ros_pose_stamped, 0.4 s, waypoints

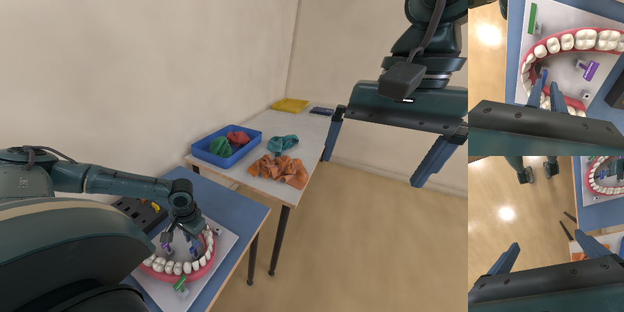R 417 6 493, 0 0 -100, 0 100 0, 110. L 298 359 120, 0 -1 -100, -3 100 -1, 17. Base. Camera 103 52 649, 70 49 -52, 58 -82 0
right_pose: {position: {x: 0.4166, y: 0.0056, z: 0.4933}, orientation: {x: 0.000, y: -1.000, z: 0.000, w: 0.000}}
right_gripper: {position: 0.1100}
left_pose: {position: {x: 0.2980, y: 0.3595, z: 0.1202}, orientation: {x: -0.016, y: 1.000, z: -0.005, w: 0.000}}
left_gripper: {position: 0.0172}
base: {forward: 0.0000, left: 0.0000, turn_left: 0.000}

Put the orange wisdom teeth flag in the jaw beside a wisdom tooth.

right_pose: {position: {x: 0.4166, y: 0.0058, z: 0.4933}, orientation: {x: 0.000, y: -1.000, z: 0.000, w: 0.000}}
left_pose: {position: {x: 0.3068, y: 0.4596, z: 0.1257}, orientation: {x: -0.236, y: 0.972, z: 0.002, w: 0.012}}
